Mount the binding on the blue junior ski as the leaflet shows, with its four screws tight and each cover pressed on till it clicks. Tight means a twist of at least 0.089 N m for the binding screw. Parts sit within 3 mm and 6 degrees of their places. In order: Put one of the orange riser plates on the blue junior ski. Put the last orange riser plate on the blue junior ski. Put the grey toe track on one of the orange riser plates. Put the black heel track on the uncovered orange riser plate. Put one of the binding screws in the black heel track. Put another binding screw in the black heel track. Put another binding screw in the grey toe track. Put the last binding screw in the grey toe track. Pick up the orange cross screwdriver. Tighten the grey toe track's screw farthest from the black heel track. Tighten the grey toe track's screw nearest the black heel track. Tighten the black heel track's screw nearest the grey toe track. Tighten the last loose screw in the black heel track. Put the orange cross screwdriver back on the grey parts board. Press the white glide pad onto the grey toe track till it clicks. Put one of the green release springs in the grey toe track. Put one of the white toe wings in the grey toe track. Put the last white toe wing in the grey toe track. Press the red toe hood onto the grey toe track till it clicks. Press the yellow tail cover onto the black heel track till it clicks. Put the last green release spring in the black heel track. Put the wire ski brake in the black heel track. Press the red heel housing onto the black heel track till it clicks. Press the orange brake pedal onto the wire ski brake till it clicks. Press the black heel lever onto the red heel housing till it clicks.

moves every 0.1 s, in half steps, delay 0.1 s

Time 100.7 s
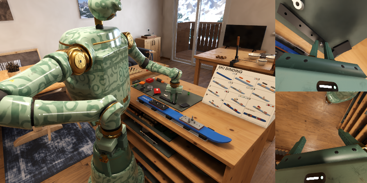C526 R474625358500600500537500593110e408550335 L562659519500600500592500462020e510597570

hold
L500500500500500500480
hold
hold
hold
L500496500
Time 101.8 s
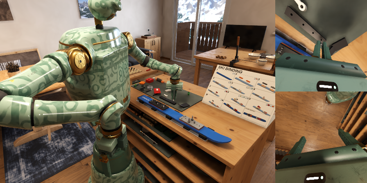C526 R474625357500600500537500593110e408550335 L562650519501600500592499462008e512593572

L501434490e524472507
L512450459e537494478
L520472427
L524488408
L526496402
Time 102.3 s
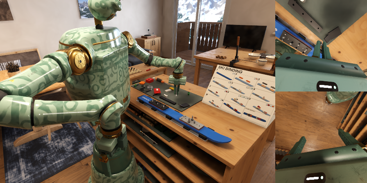C526 R474625358500600500537500593110e408550335 L565638508500600500592500462008e520590568

L524500402
L524500402e536522408
L526500400e532518404
L526500400e528510404
L524498402e524504404
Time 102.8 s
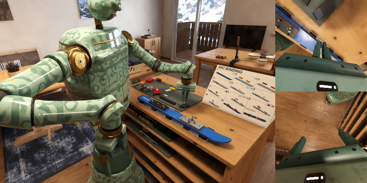C526 R474625358500600500537500593110e408550335 L572638481499600500592501462008e532596544

L524498402
L524500402498498498500
L524500400
L526500400
L524504406
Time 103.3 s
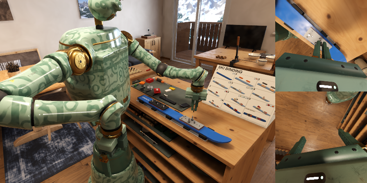C526 R474625357500600500537500593110e408550335 L579637454499600500593501462008e538594517

L518522429
L511540453
L507544478
L502540494
L500526502
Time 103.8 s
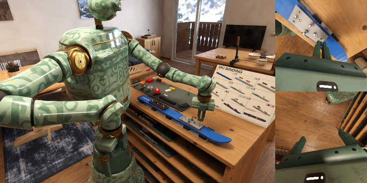C526 R474625357500600500537500593110e408550335 L582645440500600500593500462008e538588497

hold
hold
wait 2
L498504500
L498508500
L498510500
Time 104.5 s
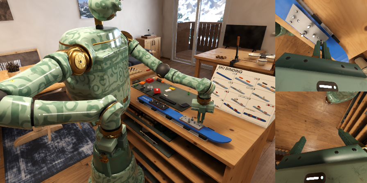C526 R474625357500600500537500593110e408550335 L582647440500600500593500462008e537589497

L498510500
L500510500
L500510500
L500510500
L498510502
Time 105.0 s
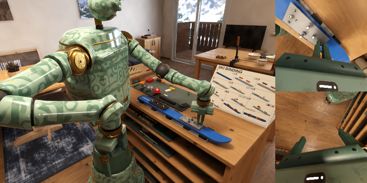C526 R474625357500600500537500593110e408550335 L582650440500600500593500462008e537589496

L498510500
L500510500
L500510500
L498508500
L500500500
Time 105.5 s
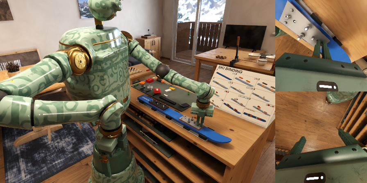C526 R474625357500600500537500593110e408550335 L582653440500600500593500462008e536590496

hold
hold
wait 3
L498500500500500500510
hold
hold
